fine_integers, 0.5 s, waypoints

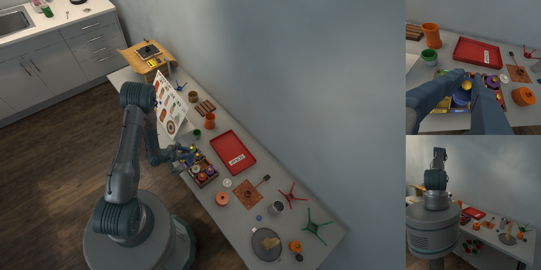R 489 39 1008, 68 -41 -61, -51 -86 0, 19. Base. Camera 68 -293 2090, 45 27 -85, 55 -84 2
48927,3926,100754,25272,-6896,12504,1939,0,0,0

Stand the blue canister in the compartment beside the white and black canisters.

49092,3914,96807,25302,-6902,12468,41,-8,-10,1
